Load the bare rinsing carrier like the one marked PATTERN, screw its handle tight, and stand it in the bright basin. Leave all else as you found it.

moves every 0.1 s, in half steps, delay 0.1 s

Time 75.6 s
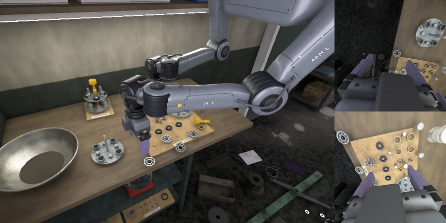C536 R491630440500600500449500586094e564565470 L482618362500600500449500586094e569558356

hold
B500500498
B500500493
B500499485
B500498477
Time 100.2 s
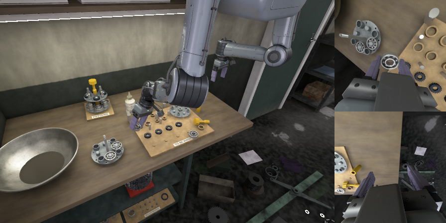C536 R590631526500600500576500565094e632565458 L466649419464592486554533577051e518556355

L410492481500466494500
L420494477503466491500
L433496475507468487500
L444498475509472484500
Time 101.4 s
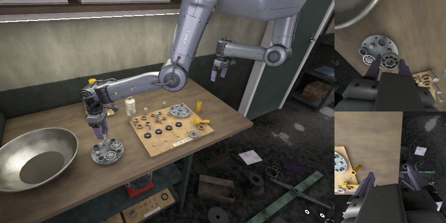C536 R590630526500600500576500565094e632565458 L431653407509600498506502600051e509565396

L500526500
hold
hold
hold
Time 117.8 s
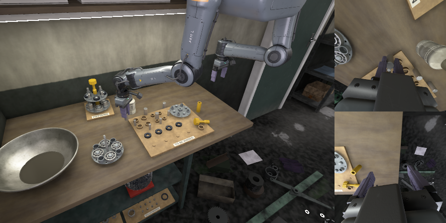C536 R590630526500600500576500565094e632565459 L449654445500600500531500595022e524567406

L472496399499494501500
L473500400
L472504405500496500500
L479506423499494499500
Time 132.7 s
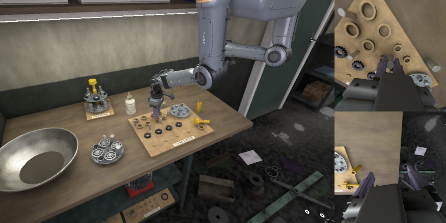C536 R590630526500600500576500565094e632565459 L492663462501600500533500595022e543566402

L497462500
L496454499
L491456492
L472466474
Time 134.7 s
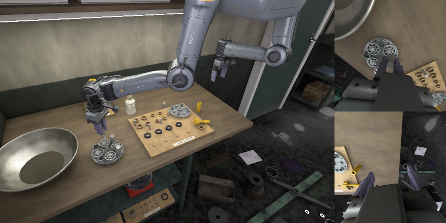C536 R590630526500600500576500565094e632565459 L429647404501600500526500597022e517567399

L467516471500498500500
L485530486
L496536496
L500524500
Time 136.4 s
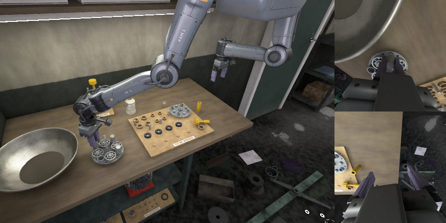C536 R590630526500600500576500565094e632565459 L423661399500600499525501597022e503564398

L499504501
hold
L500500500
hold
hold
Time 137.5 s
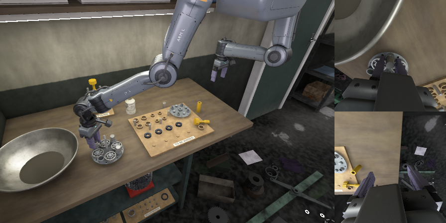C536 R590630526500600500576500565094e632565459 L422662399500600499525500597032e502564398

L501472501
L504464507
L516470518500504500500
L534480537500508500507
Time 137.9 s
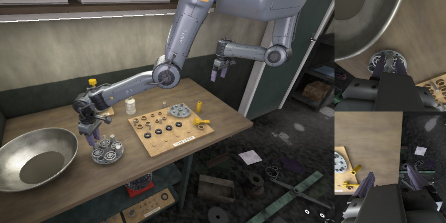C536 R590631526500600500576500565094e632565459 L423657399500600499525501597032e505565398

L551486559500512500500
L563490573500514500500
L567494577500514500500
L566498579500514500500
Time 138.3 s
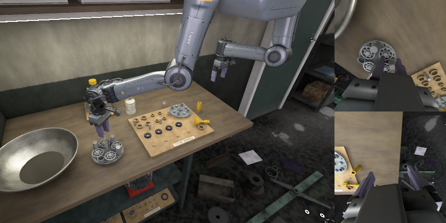C536 R590631526500600500576500565094e632565459 L433653411500600499533501594032e517567399

L566498579500514500500
L566500579501514499500
L567500577501514499500
L566500579500514500500
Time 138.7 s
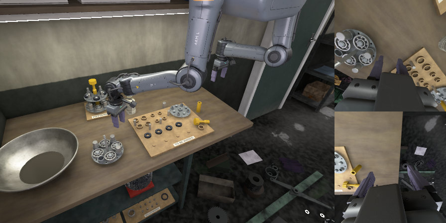C536 R590631526500600500576500565094e632565459 L448653429500600499543501590039e528567399

L566502579500514500500
L565502577500516500500
L567502577501514499500
L567504577501514499500
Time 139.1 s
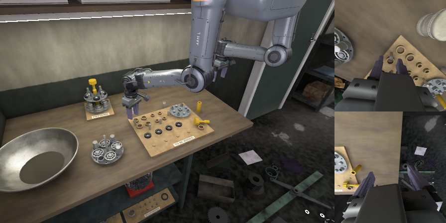C536 R590631526500600500576500565094e632565459 L463653447500600499553501585039e532567399

L566504579500514500500
L566504579500514500500
L566504579501516499500
L566504579501516499500
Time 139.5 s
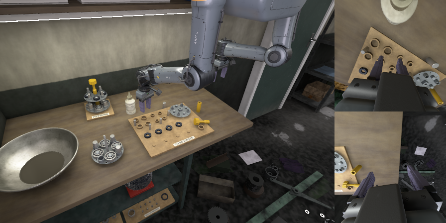C536 R590631526500600500576500565094e632565459 L478654464500600499562501579039e533567401

L566504579500514500500
L566506579500514500500e503492547
L566506576501514499500
L557506568501512499500
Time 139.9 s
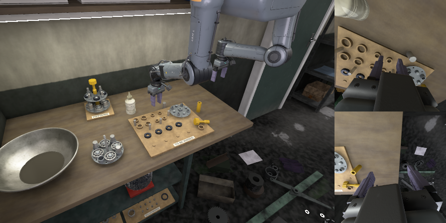C536 R590630526500600500576500565094e632565459 L492655482500600499571500571039e532566410

L543506551500510500500
L528502532501506501500
L512500514
hold
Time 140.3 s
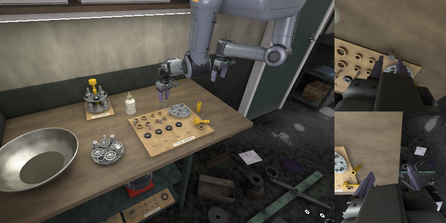C536 R590630526500600500576500565094e632565459 L502656494500600500576500565039e532564418

hold
L500500500
L500514500
L501534501499500499500e488496516
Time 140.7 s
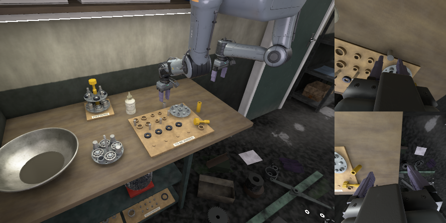C536 R590630526500600500576500565094e632565459 L502656494500600500576500565039e533564419

L500544503e479496519
L499538501e481496515
L501526499e486498509
L501512499
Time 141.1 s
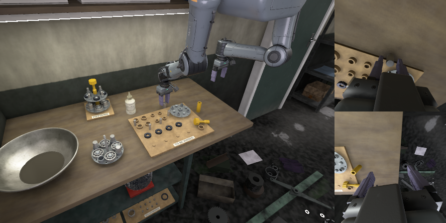C536 R590630526500600500576500565094e632565459 L502664495500600500576500565039e529563422

hold
hold
L500500500500500500461
hold
hold
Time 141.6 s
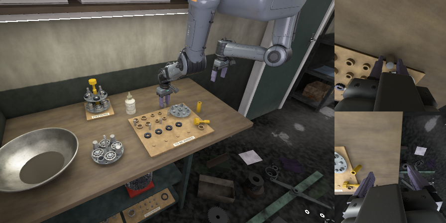C536 R590631526500600500576500565094e632565459 L502666494500600500576500565039e528563423

hold
hold
hold
L500488500
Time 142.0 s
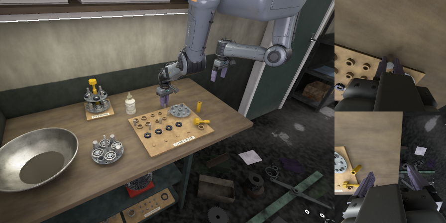C536 R590631526500600500576500565094e632565459 L502666495500600500576500565022e528563423

L499468499
L493446490500494500500
L482426472500488500500
L472422454500484500500
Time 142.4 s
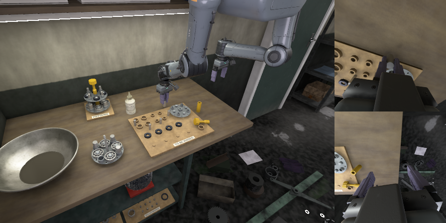C536 R590630526500600500576500565094e632565459 L502659494500600500574500567022e530565418

L463430437499482499500
L455442428499482499500
L450452422500482500500
L448462415500482500500
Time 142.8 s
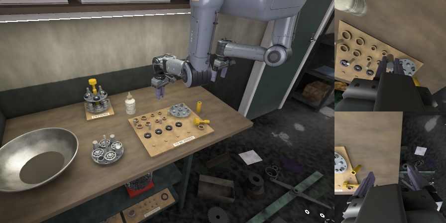C536 R590630526500600500576500565094e632565459 L494643481501600500565500576022e531567402

L447468414499482501500
L447474414499482501500
L444478414500482500500
L445480412499482499500
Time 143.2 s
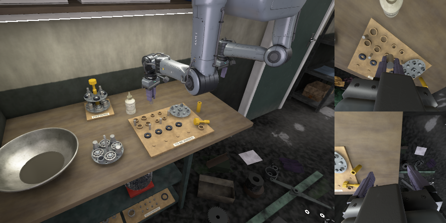C536 R590630526500600500576500565094e632565459 L483636462500600500554500584022e534567390

L447484414499482501500
L445486412499482501500
L446490411500482500500
L444492411500482500500
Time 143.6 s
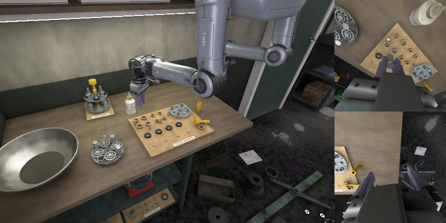C536 R590631526500600500576500565094e632565459 L471632442500600500542500591022e540566387

L444494411499482501500
L444496411499482501500
L444498411500482500500
L445500412500482500500
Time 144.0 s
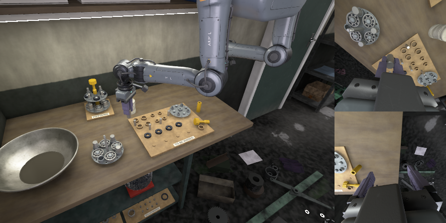C536 R590630526500600500576500565094e632565459 L458631422500600500528500596022e542566391

L444504411497482500500
L444506411497482500500
L444510411500480500500
L447516414500482500500
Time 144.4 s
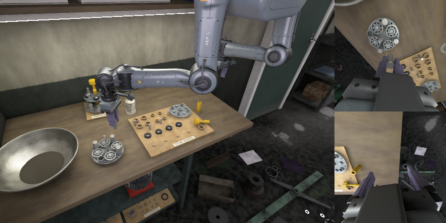C536 R590630526500600500576500565094e632565459 L446632402501600500515500599022e535567396

L448524418499484501500
L457532432499484501500
L473538458500488500500
L487548482
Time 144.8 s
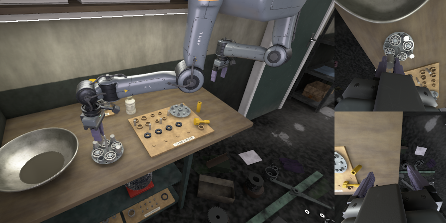C536 R590631526500600500576500565094e632565459 L436637384501600500501500600022e523567398

L496558493
L500558500499500501500
L500552500
L499536501
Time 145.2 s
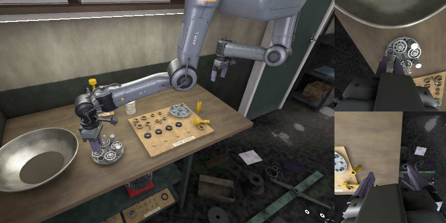C536 R590630526500600500576500565094e632565459 L434650381501600500499500600022e517567399

L499516501
hold
hold
hold
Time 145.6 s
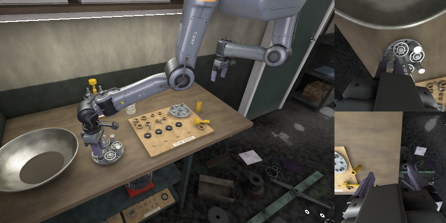C536 R590630526500600500576500565094e632565459 L434655382500600500499500600022e516567399

L501506499
L500514497
L499518499
L499518499
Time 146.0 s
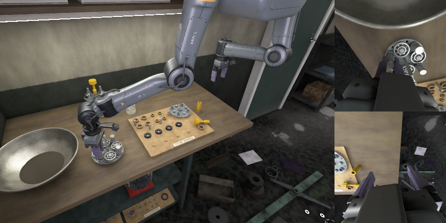C536 R590630526500600500576500565094e632565459 L434657381501600500499500600022e515566399

L500518500
L500516500
L500512500
L500510500
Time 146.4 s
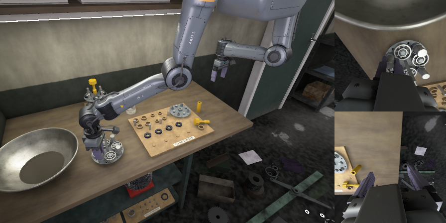C536 R590630526500600500576500565094e632565459 L434661381500600500499500600022e513566399

hold
hold
hold
L500500500500500500510
hold
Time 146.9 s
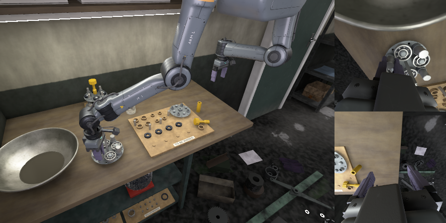C536 R590630526500600500576500565094e632565459 L434662381500600500499500600022e512566399

hold
hold
hold
hold
L500490500
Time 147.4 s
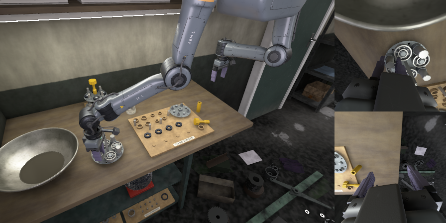C536 R590631526500600500576500565094e632565459 L434662381500600500499500600032e512566399

L500470500
L500450500
L500436500
L500428500
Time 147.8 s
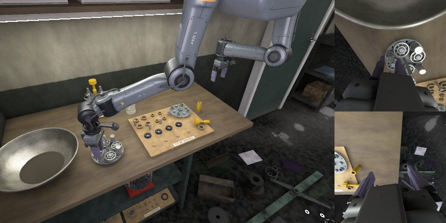C536 R590631526500600500576500565094e632565459 L434654381500600500499500600032e515567399

L500426500
L504436504500502500500
L512456508500506500500
L529474525500514500508
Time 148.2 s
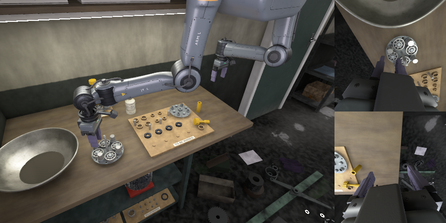C536 R590631526500600500576500565094e632565459 L434639382500600500500500600032e521567398

L549486544500526500500
L549494541501526499500
L525498518
L500498503500502500500
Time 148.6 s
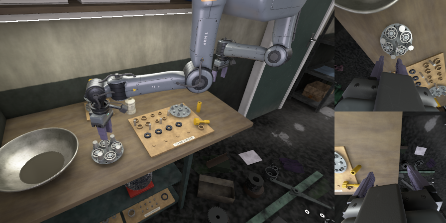C536 R590630526500600500576500565094e632565459 L444636389500600500516500599040e531567398

hold
L506502505500502500500e508500488
L532500527500516500500
L562500548500530500500
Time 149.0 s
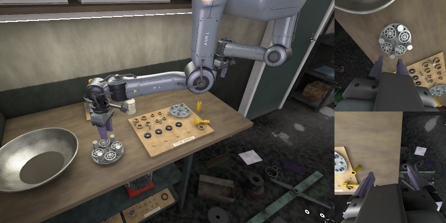C536 R590631526500600500576500565094e632565459 L444636390500600500518500598040e532567397

L575502563500536500500
L573502563500538500500
L571504559500538500500
L571504562501538499500
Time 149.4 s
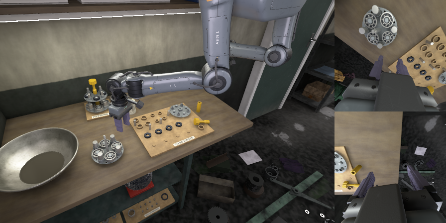C536 R590631526500600500576500565094e632565459 L460636404500600499545501589040e547565393

L573504563501536499500
L570504563500536500500
L570506560500536500500
L570506560501536499500
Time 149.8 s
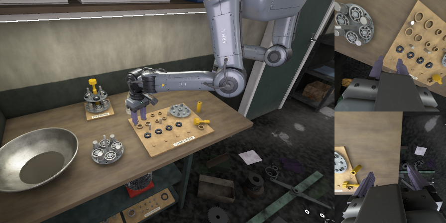C536 R590631526500600500576500565094e632565459 L476637418500600499568501573040e555562383

L571506562501538499500
L571506562501538499500
L571508562501536499500
L571508564500536500500
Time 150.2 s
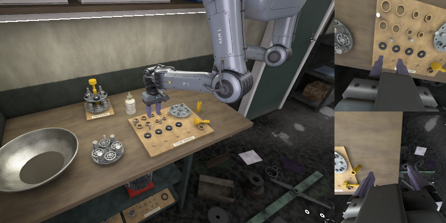C536 R590631526500600500576500565094e632565459 L492638432500600499586500551040e553559370

L570508563501538501500
L570508560501538499500
L571508562501536499500
L571508564501536499500
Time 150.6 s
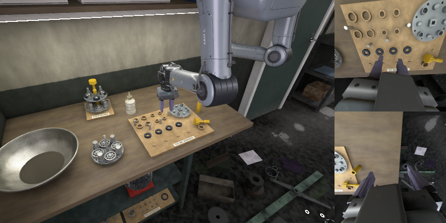C536 R590631526500600500576500565094e632565459 L508640446500600499597500524040e540560364

L570510560500536500500
L571510562500538500500
L571510562501538499500
L571510562501536499500
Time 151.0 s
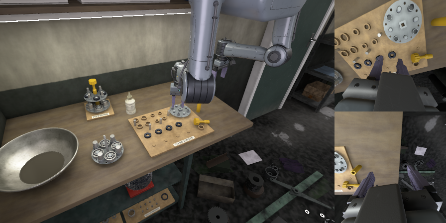C536 R590631526500600500576500565094e632565459 L524642459499600499600501495040e528564371

L571510562500536500500
L571512562500536500500
L571512562500538497500
L571514562500538497500
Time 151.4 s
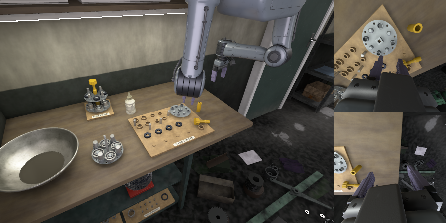C536 R590630526500600500576500565094e632565459 L540645473499600500595501467040e523567385

L571516562500536500500
L568516559500534500500
L557516548501530499500
L541514533501522499500
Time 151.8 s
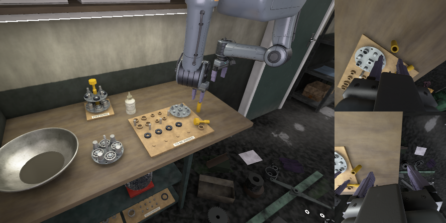C536 R590630526500600500576500565094e632565459 L555649487500600500582500443040e526567403

L520508516500512500500
hold
L500500500
hold
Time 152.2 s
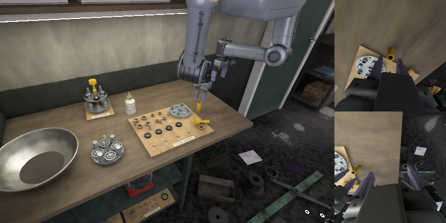C536 R590630526500600500576500565094e632565459 L559650490499600500577500436040e528566410

L500504500
L503526500
L503548500
L501552501501500499500
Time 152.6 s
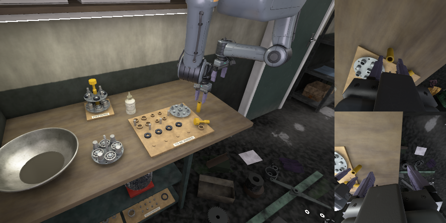C536 R590631526500600500576500565094e632565459 L559654490500600500577500437040e528566411

L499542501
L500522500
hold
hold
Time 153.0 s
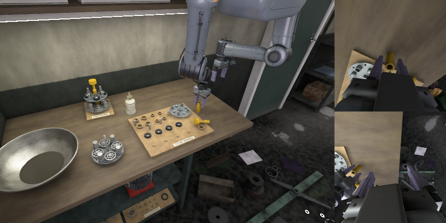C536 R590630526500600500576500565094e632565459 L559662490500600500577500437040e529565415

L499500499500500500460
hold
hold
hold
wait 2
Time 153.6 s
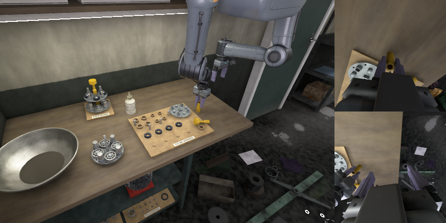C536 R590630526500600500576500565094e632565459 L559662490500600500577500436024e529565415

L500498500
L500480500500498500500
L496460496500496500500
L480444484499490499500
